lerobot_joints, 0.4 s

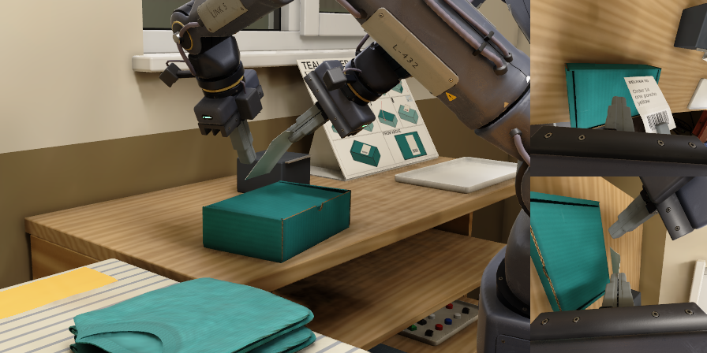R joints -10 37 40 115 -103 63 18, 501 3 170, 79 0 -61, 61 -1 79, 0. L joints 10 42 30 77 -13 64 19, 547 74 141, 0 -47 -88, 0 -88 47, 0. Torso joints 445. Base. Camera -40 959 326, 52 -83 -20, -85 -53 1
{"right_j1.pos": -9.6, "right_j2.pos": 37.0, "right_j3.pos": 40.2, "right_j4.pos": 114.8, "right_j5.pos": -103.1, "right_j6.pos": 62.6, "right_j7.pos": 17.9, "right_grip.pos": 0, "left_j1.pos": 9.8, "left_j2.pos": 41.7, "left_j3.pos": 30.0, "left_j4.pos": 77.5, "left_j5.pos": -12.9, "left_j6.pos": 63.7, "left_j7.pos": 18.9, "left_grip.pos": 0, "t1.pos": 444.8, "forward.pos": 0.0, "left.pos": 0.0, "turn_left.pos": 0.0}

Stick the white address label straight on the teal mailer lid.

{"right_j1.pos": -9.4, "right_j2.pos": 38.9, "right_j3.pos": 38.9, "right_j4.pos": 116.1, "right_j5.pos": -106.4, "right_j6.pos": 62.2, "right_j7.pos": 20.7, "right_grip.pos": 0, "left_j1.pos": 9.6, "left_j2.pos": 41.9, "left_j3.pos": 30.0, "left_j4.pos": 77.5, "left_j5.pos": -13.0, "left_j6.pos": 63.5, "left_j7.pos": 19.0, "left_grip.pos": 0, "t1.pos": 444.8, "forward.pos": 0.0, "left.pos": 0.0, "turn_left.pos": 0.0}
